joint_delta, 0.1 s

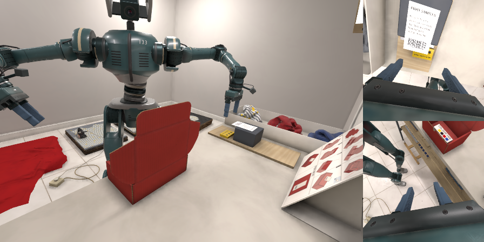R joints 48 73 -51 101 -69 77 -86, 415 -295 980, -1 58 -82, 96 24 15, 51. L joints 72 111 -89 116 -91 74 -138, 248 519 948, 0 0 -100, 61 -80 0, 101. Torso joints 439. Base. Camera 1040 65 1223, -91 21 -37, 20 98 7

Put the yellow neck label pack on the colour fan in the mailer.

R501499500500499501501500 L485487474488487462503500 B500500500
